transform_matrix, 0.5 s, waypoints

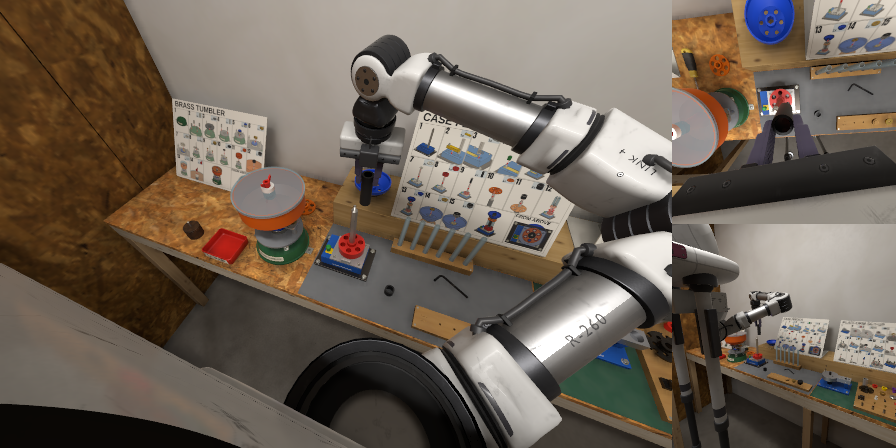R 654 120 328, 16 3 -99, 16 -99 -1, 26. Base. Camera 242 28 670, 60 24 -77, 37 -93 0
matrix: 0.974 0.157 0.162 0.654 0.153 -0.988 0.033 0.120 0.165 -0.007 -0.986 0.328; gripper: 0.026
base: 0.000 0.000 0.000

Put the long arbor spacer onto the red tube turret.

matrix: 0.974 0.157 0.162 0.649 0.154 -0.988 0.033 0.137 0.165 -0.007 -0.986 0.324; gripper: 0.021
base: 0.001 0.000 0.000
